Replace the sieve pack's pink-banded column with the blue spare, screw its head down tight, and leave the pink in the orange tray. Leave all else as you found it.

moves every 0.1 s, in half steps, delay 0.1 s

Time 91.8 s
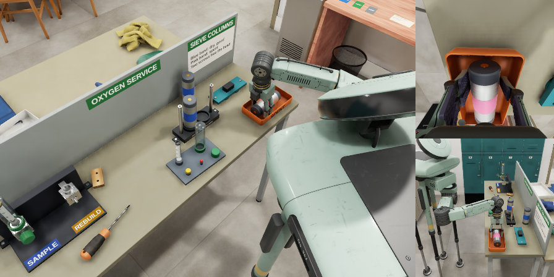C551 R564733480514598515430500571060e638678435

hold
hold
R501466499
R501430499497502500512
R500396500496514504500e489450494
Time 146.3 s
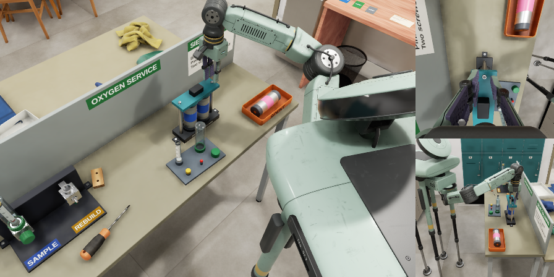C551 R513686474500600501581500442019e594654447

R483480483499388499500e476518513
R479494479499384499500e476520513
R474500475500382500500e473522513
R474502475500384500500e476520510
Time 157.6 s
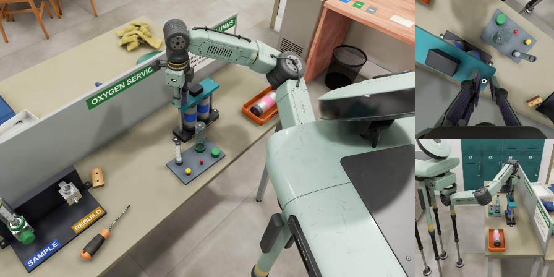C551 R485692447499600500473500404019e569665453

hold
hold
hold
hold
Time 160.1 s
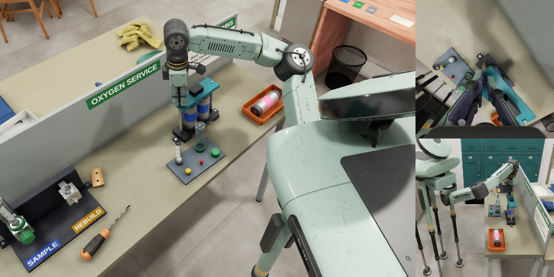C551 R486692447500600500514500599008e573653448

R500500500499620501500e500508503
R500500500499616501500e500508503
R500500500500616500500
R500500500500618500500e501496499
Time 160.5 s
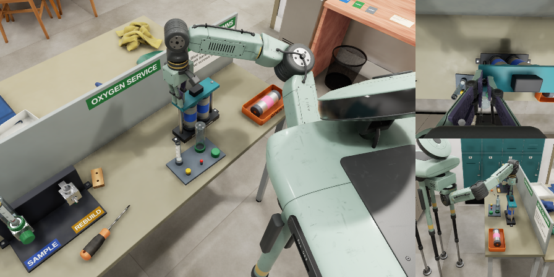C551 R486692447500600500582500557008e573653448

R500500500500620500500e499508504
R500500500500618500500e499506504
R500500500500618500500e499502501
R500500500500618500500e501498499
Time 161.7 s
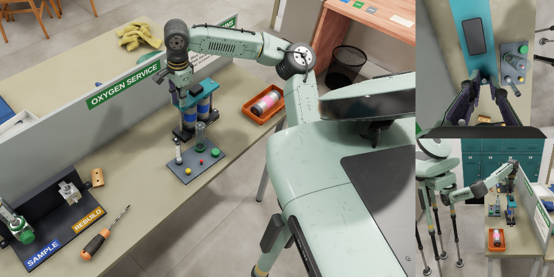C551 R486692447500600500565500424019e573653448

R500498503500386500500e490534516
R500498503501384501500
R500498500501380501500
R500500500500382500500e487534513
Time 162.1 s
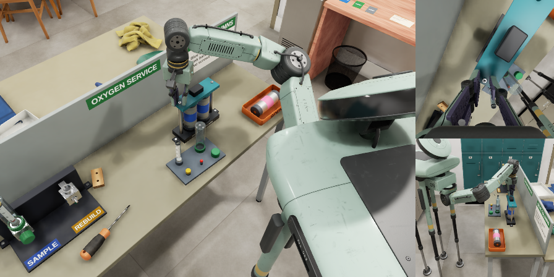C551 R486691447499600500600501494019e571661451

R499502501501380499500e494510503
R500500503501380499500e499498499
R501500501501380499500e499498499
R500500500500382500500e500498500
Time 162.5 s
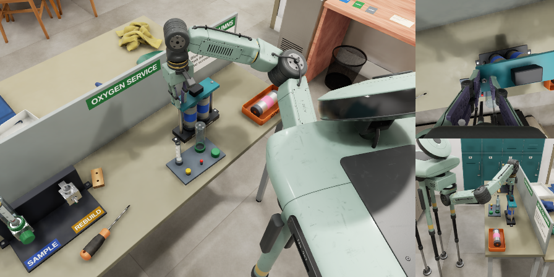C551 R486691447500600500571500571019e570662452

R497500500500382500500e497508503
R500500500500382500500e501496499
R500500500500382500500e500500500
R500500500500382500500e501496499
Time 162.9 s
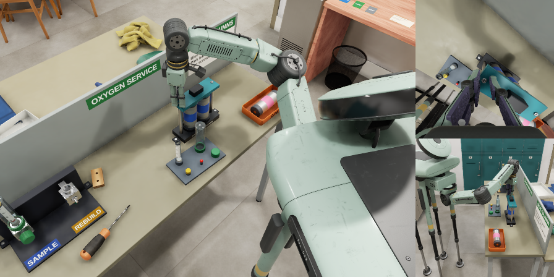C551 R486692447500600500495500600019e570662452

R497500500500382500500e499498499
R497500500500382500500
R499500499500382500500e500500500
R499502499500382500500e500500500
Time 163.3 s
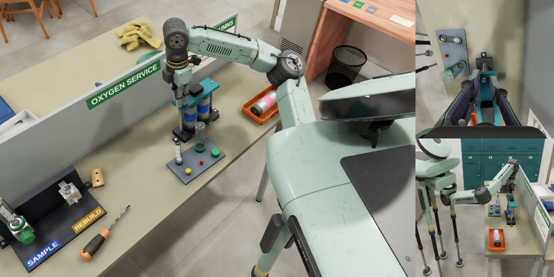C551 R485692447500600499423500564019e569663452

R501500499501382501500e504492499
R500500497501382501500e503500500
R500500500500380500500e500500500
R500502500500380500500e501498499
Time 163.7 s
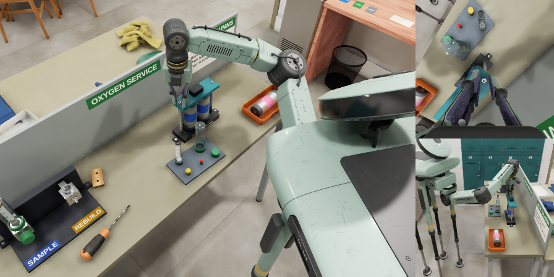C551 R485692447500600500401500487019e570663452

R500502500500380500500e499506501
R501502499501382501500e504496499
R501502499500384500500e501502501
R500500500500392500500
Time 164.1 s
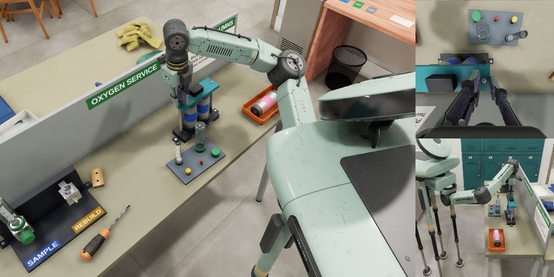C551 R485692447500600500444500417019e570662452

R500502500500428500500e494516506
hold
hold
R500500500500500500488
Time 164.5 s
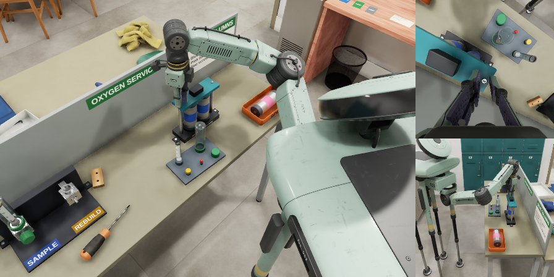C551 R485692447500600500472500404019e569664452

hold
hold
hold
hold
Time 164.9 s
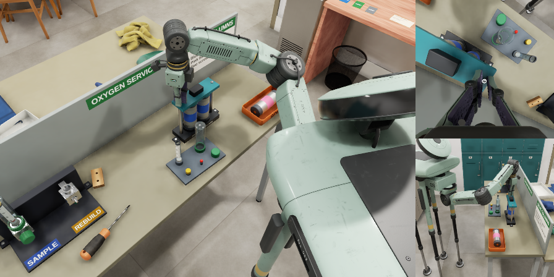C551 R485692447500600500473500404009e569664452

hold
R500500500500500500497
hold
hold
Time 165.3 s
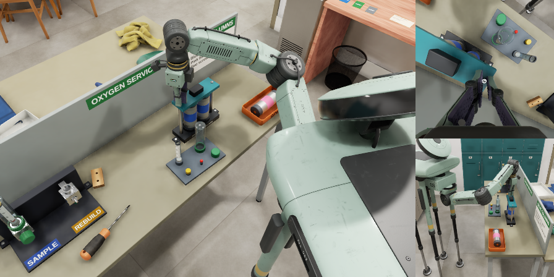C551 R485692447500600500473500404008e569664452

hold
hold
R499500501500546500500
R499500501500592500500e508476491
R499500501500618500500
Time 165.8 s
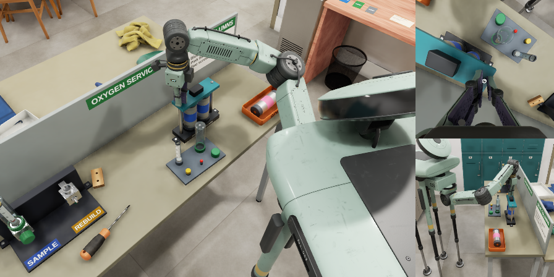C551 R485692447500600500454500411008e570662452

R499500501500620500500e514464486
R499500501500618500500
R499500501500616500500e513464484
R499500501500616500500e507478490
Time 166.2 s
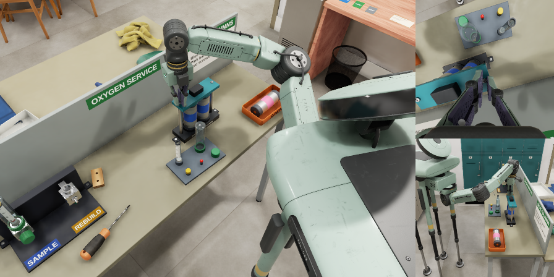C551 R485692447500600500403500474008e572656449

R499500501500618500500
R500500503500618500500e500500500
R500500503500618500500
R501500501500618500500e501496499
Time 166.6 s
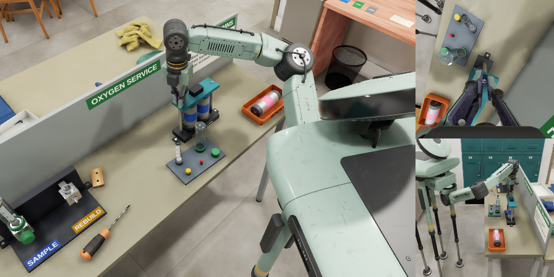C551 R485692447500600500416500554008e573654448

R500500500500618500500e503500500
R500500500500620500500
R500500500500616500500e501502501
R501500501500618500500e500510506
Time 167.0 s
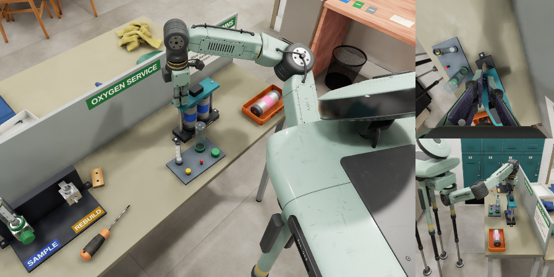C551 R485692447500600500483500599008e573653448

R500500500500620500500e500508503
R500500500500620500500
R500500500500618500500e501496499
R500500500500620500500e499506504
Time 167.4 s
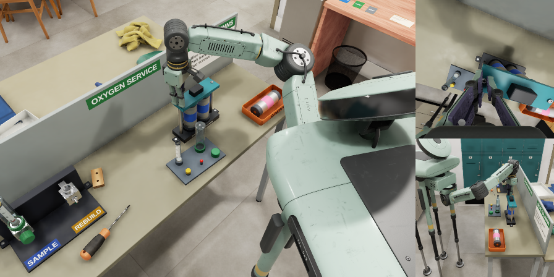C551 R486692447500600500561500579008e573653448

R500500500500618500500e500506503
R500500500500616500500e501504501
R500500500500620500500e503500500
R500500500500620500500e501502501
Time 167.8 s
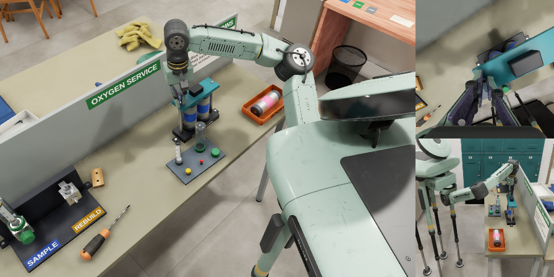C551 R486692447500600500600500508008e573654448

R500500500500620500500e501498499
R499500499500618500500
R499500499500610500511
R500500500500570500500e501490496
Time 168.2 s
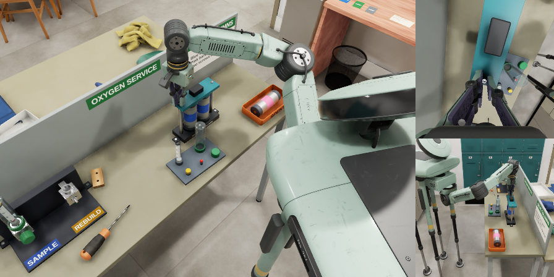C551 R486692447500600500573500431008e574652447

R500500500500530500500
hold
R499500501500492500500
R499500501500452500500
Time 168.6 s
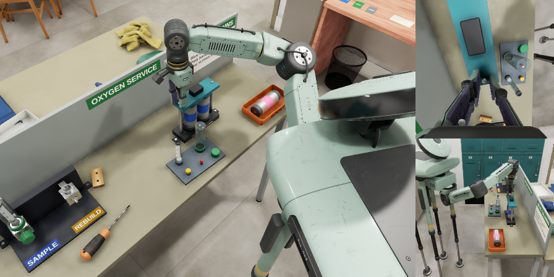C551 R486692447500600500556500417019e574652447

R500498500500410500500
R500498500500386500500e490534516
R501498501500382500500
R501498501500380500500
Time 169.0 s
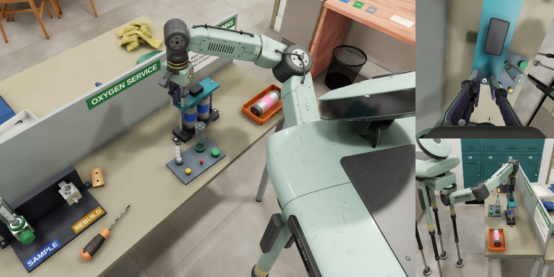C551 R486692447500600500593500465019e572659450

R500500500500382500500e489532511
R499500501501384501500e496510504
R499500501501382501500e500500500
R501500501500380500500e499502501
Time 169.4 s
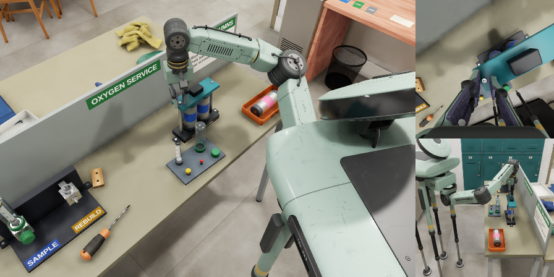C551 R486692447499600500589501545019e570662452

R500502500501382499500e499498499
R499500501500382500500e497502500
R499500501500382500500e500494497
R499500501500380500500e497500500
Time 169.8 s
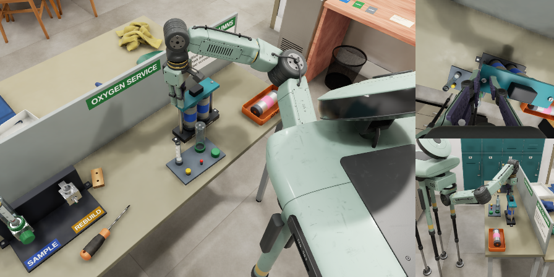C551 R486692447500600499526501596019e570662452

R499500499501382501500e501496499
R499500499501380501500e500500500
R499500499500380500500e496506501
R499500499500382500500e497500500
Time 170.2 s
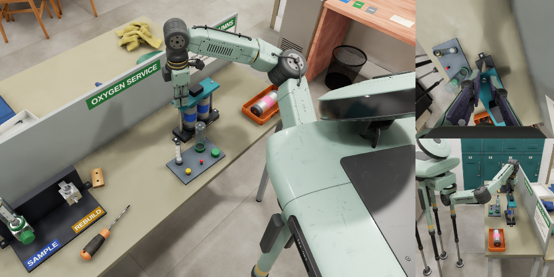C551 R485692448499600500446500584019e570663452

R499500499500384500500e499504501
R501498499501384501500e501496499
R500500500500380500500e500500500
R500502500501382499500e500502500
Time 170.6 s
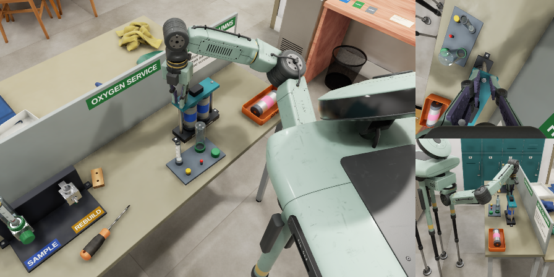C551 R485692447499600500401500517019e570662452

R499502499500382500500e501496499
R500504497501380501500e501504501
R501502499501384501500e506498500
R501504499500380500500e501504501
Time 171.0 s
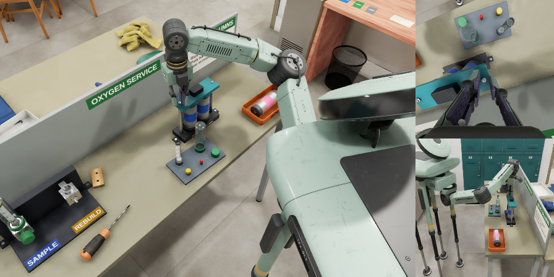C551 R485692447499600500421500438019e570663452

R501502501500390500500
R501502501500428500500
R499502501500472500500
hold
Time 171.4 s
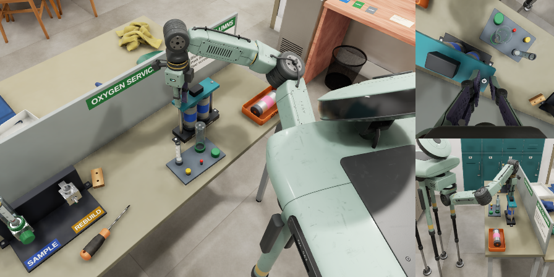C551 R486692447500600500472500404019e569665453

R499502501500500500488
hold
R500502500
hold
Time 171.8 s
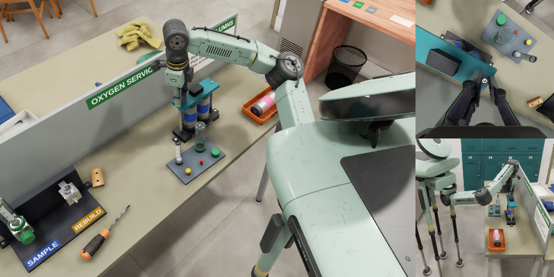C551 R485692447500600500473500404010e569665453

hold
hold
hold
hold
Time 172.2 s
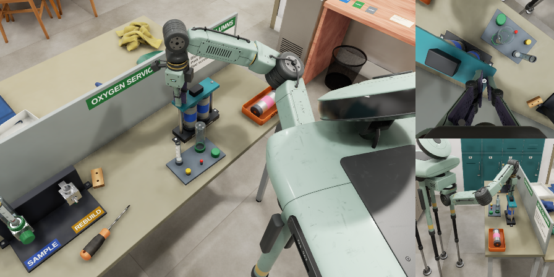C551 R485692447500600500473500404007e569665453

R500500500500546500500e508482494
R499500501500592500500
R499500501500616500500e514466489
R499500501500618500500
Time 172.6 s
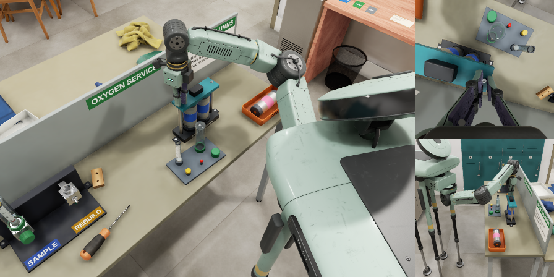C551 R485692447500600500437500423007e570661451

R500500503500618500500e513462484
R500500503500620500500
R500500503500620500500
R499500501500616500500e503488494
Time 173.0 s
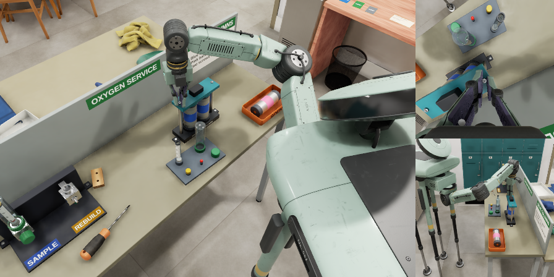C551 R485692447500600500400500495007e573655449

R500500500500620500500e500498500
R500500500500620500500e499500501
R500500500500620500500
R500500500500618500500e500496497
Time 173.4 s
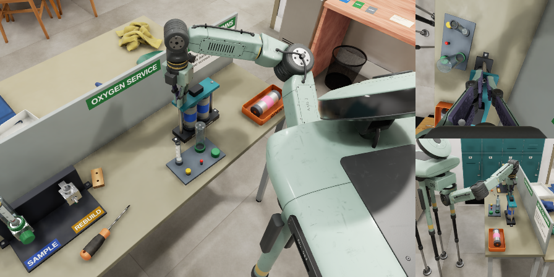C551 R485692447499600500428500570007e573654448

R500500500499620499500
R500500500499618499500e499504501
R500500500500620500500
R500498500500616500500e501506504
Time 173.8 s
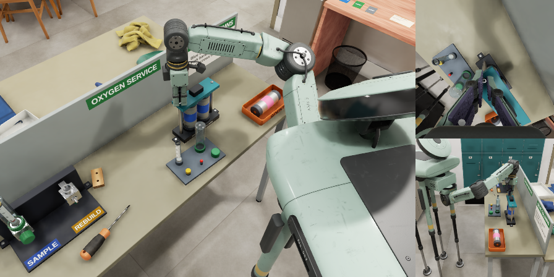C551 R486692447500600500504500600007e573653448

R500498500500618500500e499510504
R500498500500618500500e500508503
R500498500500618500500e501502501
R500498500500620500500e503498500
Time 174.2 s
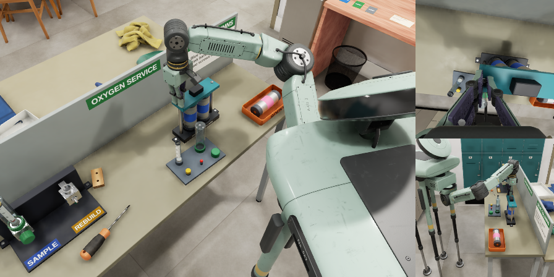C551 R486692447500600500577500564007e573654448

R500498500500618500500e503500500
R499498499501620501500e501498499
R499498499501616501500e500502500
R499498501500620500500
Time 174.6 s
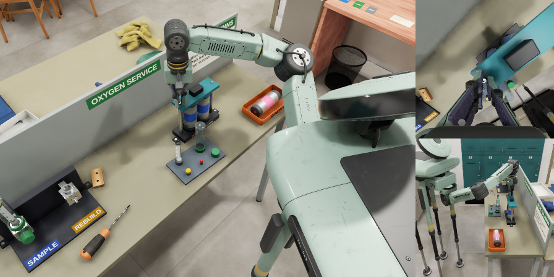C551 R486692447500600500599500486007e573654448

R499498501500618500500
R499498501500610500512e504484493
R499498501501574501500
hold
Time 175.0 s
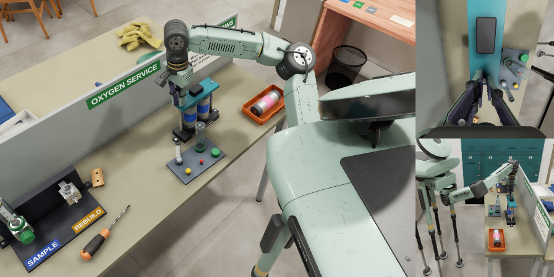C551 R486692447500600500560500420010e574652447

hold
R501500499500492500500
R500500500500454500500
R500498500500412500500
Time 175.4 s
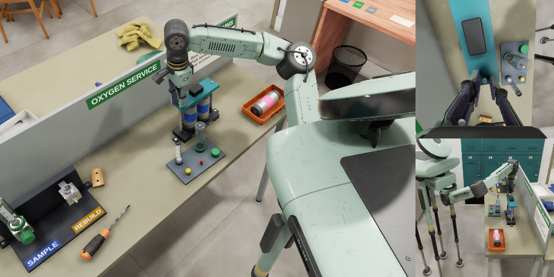C551 R486692447500600500560500420019e574653448

R500498500500388500500
R501498501500380500500e487534516
R501500501500382500500
R500500500501380499500
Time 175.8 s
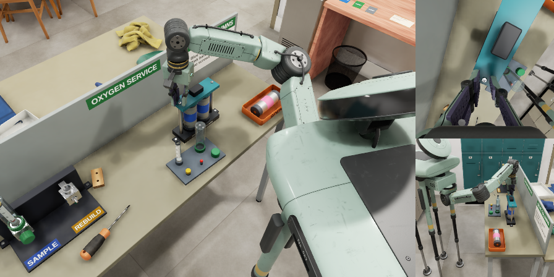C551 R486692447499600500599501484019e571660451

R499502501501380499500e493514504
R499500501500380500500e499498499
R501498501500382500500e501498499
R500500500500382500500e501498499
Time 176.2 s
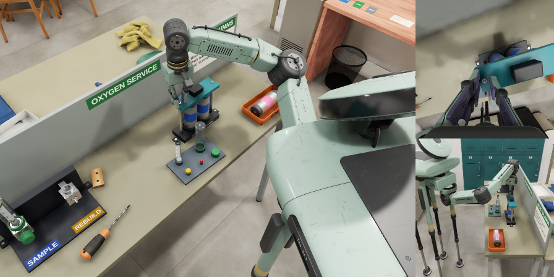C551 R486692447500600500578500563019e570663452

R499502501500382500500e496504501
R499500501501382501500e501494499
R497500500501380501500e499504501
R499498499500380500500e500496497
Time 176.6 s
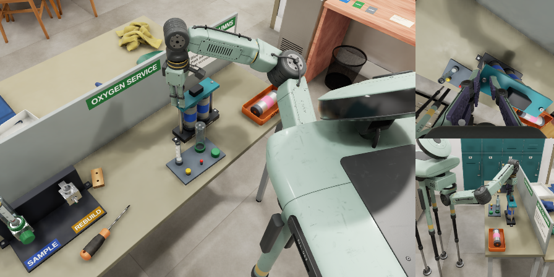C551 R485692448499600500506500600019e570662452

R499500499500382500500e499498499
R500500500500382500500
R500500500501380501500e500498500
R499502499500380500500e500498500
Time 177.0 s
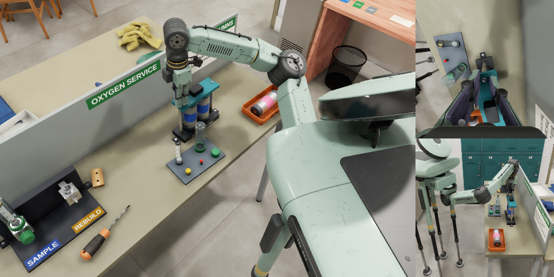C551 R485692447500600499430500571019e570663452

R500500497501384499500e500492497
R499500499500380500500e500502500
R500502500501382501500e499504501
R500502500500384500500e503498500
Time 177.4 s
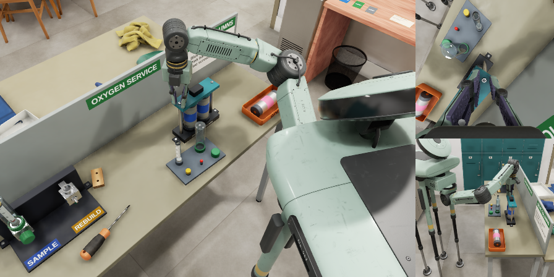C551 R485692447500600500400500497019e570663452

R501504499500380500500e501504501
R501502499500384500500e504496499
R501502499500382500500e501504501
R500502500500388500500
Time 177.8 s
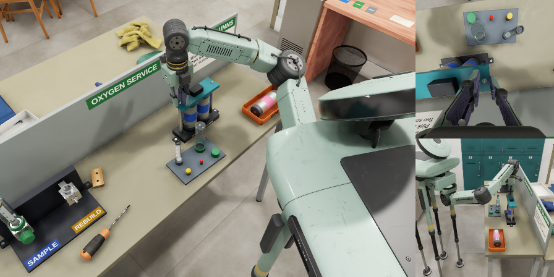C551 R485692447500600500435500424019e570662452

R500502500500428500500e494516506
hold
hold
R499502501500500500488
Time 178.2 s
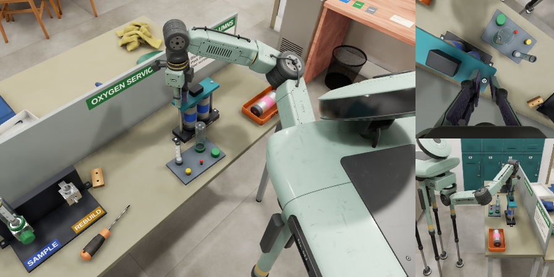C551 R485692447500600500472500404019e569664452

hold
hold
R500502500
hold
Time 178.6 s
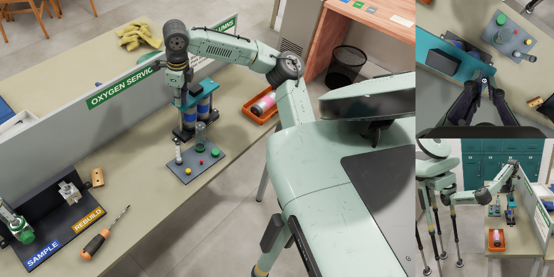C551 R485692447500600500473500404009e569664452

hold
hold
hold
R500500500500546500500
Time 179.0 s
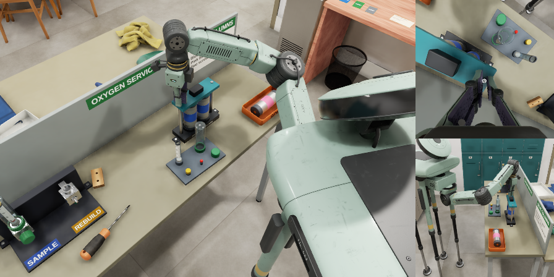C551 R485692447500600500472500404008e569664452

R499500501500592500500e511476491
R499500501500616500500
R499500501500618500500e514464486
R499500501500618500500
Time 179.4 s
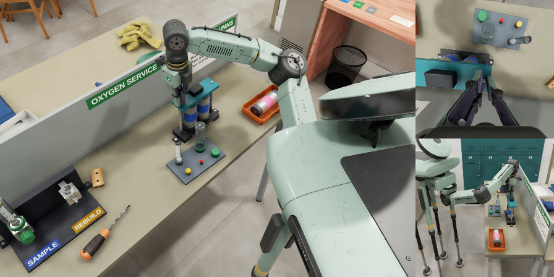C551 R485692447500600500422500438008e571659451

R499500501500618500500e514462483
R499500501500620500500e507478490
R499500501500620500500
R499500501500618500500e503492497
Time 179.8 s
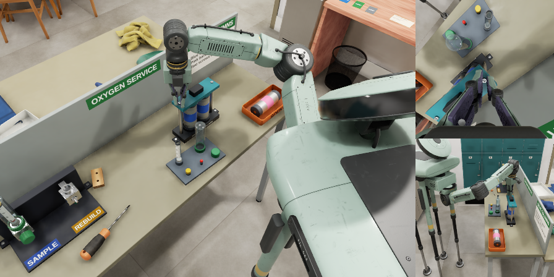C551 R485692447500600500401500516008e573654448

R501500501500618500500e503500500
R501500501500618500500
R501500501500618500500e501502501
R500500500500620500500
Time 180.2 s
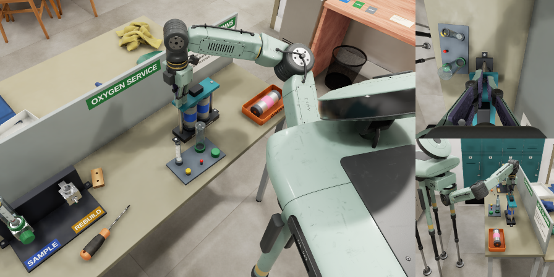C551 R485692447500600500444500583008e573653448

R500500500500618500500e500506503
R500500500500618500500e499510504
R500500500500620500500e500508503
R500500500500620500500
